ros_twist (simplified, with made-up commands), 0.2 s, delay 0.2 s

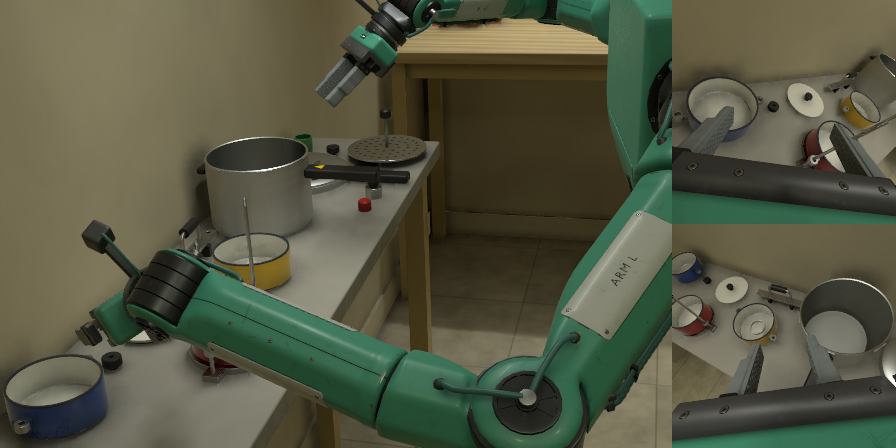R 577 -295 257, 69 32 -65, 42 -91 0, 49. L 750 272 164, 54 -71 -45, -68 -68 26, 110. Base. Camera 327 1273 704, 15 -91 -39, -99 -13 -7

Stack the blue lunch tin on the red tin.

right_twist: {linear: {x: 0.000, y: -0.002, z: 0.000}, angular: {x: 0.00, y: 0.00, z: 0.00}}
right_gripper: {position: 0.049}
left_twist: {linear: {x: 0.068, y: -0.064, z: -0.075}, angular: {x: 0.31, y: -0.09, z: -0.04}}
left_gripper: {position: 0.110}
cmd_vel: {linear: {x: 0.000, y: 0.000}, angular: {z: 0.00}}
